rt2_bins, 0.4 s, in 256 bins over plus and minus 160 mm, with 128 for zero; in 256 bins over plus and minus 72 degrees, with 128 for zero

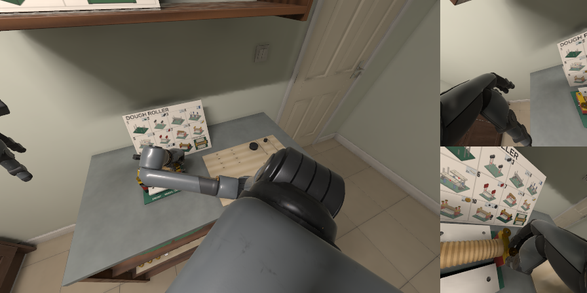R 519 -268 132, 1 1 -100, 34 -94 -1, 16, tips 17 30 123, 25 63 125, 6 63 125, -14 43 56. L 605 58 430, 0 0 -100, -100 0 0, 96, tips 17 13 122, 29 -106 123, 6 -107 125, -18 -107 121. Base. Head -53 47. Camera 100 -63 711, 41 -54 -73, -80 -61 0

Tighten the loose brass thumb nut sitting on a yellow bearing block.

0 127 127 128 128 128 189 195 128 121 130 128 134 129 128 134 129 128 128 128 128 128 128 128 128 128 0 128 128 128 128 128 128 128 128 128 128 128 128 128 128 128 128 128
